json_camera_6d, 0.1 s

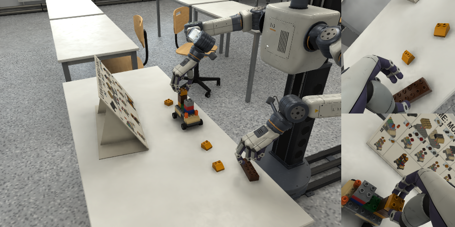R 53 -104 1211, 1 85 53, -91 22 -34, 25, tips 15 27 124, 23 67 125, 5 67 125, -10 42 56, -22 42 51. L 271 153 942, 2 85 53, 99 -11 13, 43, tips 15 -17 124, 24 -76 125, 6 -76 125, -10 -40 66, -21 -40 59. Base. Camera 1455, -2 -85 -53
{"right": {"position": [0.053, -0.104, 1.211], "rotation": [0.410, 0.480, -0.776, -0.912, 0.223, -0.344], "gripper": 0.025, "thumb": [0.015, 0.027, 0.124], "index": [0.023, 0.067, 0.125], "middle": [0.005, 0.067, 0.125], "ring": [-0.010, 0.042, 0.056], "little": [-0.022, 0.042, 0.051]}, "left": {"position": [0.271, 0.153, 0.942], "rotation": [-0.170, -0.521, 0.837, 0.985, -0.110, 0.132], "gripper": 0.043, "thumb": [0.015, -0.017, 0.124], "index": [0.024, -0.076, 0.125], "middle": [0.006, -0.076, 0.125], "ring": [-0.010, -0.040, 0.066], "little": [-0.021, -0.040, 0.059]}, "base": [0.000, 0.000, 0.000]}

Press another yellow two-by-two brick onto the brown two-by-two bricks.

{"right": {"position": [0.053, -0.102, 1.213], "rotation": [0.410, 0.480, -0.776, -0.912, 0.223, -0.344], "gripper": 0.010, "thumb": [0.017, 0.058, 0.112], "index": [0.022, 0.050, 0.119], "middle": [0.005, 0.051, 0.118], "ring": [-0.010, 0.043, 0.056], "little": [-0.022, 0.042, 0.051]}, "left": {"position": [0.271, 0.153, 0.942], "rotation": [-0.170, -0.521, 0.837, 0.985, -0.110, 0.132], "gripper": 0.044, "thumb": [0.015, -0.018, 0.124], "index": [0.024, -0.076, 0.125], "middle": [0.006, -0.076, 0.125], "ring": [-0.010, -0.040, 0.065], "little": [-0.021, -0.040, 0.059]}, "base": [0.000, 0.000, 0.000]}
